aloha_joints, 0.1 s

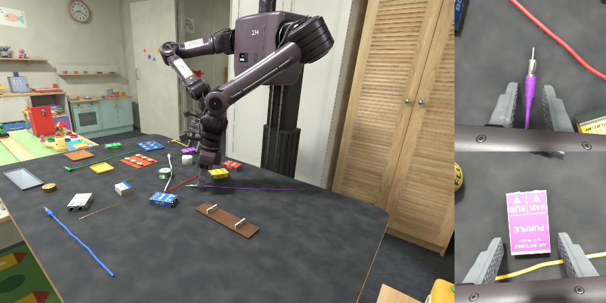R joints 79 34 -127 120 -48 -49 -17, 341 -121 25, 34 2 -94, 6 -100 0, 63. L joints 83 45 -120 95 -44 -10 101, 486 202 23, 17 -12 -98, -58 -81 0, 29. Torso joints 822. Base. Camera 863 862 402, -56 -76 -33, -81 58 3
[1.447, 0.780, -2.091, 1.655, -0.763, -0.182, 1.770, 0.26, 1.371, 0.599, -2.214, 2.102, -0.845, -0.851, -0.304, 0.57, 0.822, 0.000, 0.000, 0.000]

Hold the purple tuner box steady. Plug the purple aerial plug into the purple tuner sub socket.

[1.429, 0.773, -2.095, 1.638, -0.744, -0.186, 1.759, 0.26, 1.355, 0.598, -2.225, 2.085, -0.806, -0.859, -0.337, 0.57, 0.823, 0.000, 0.000, 0.000]
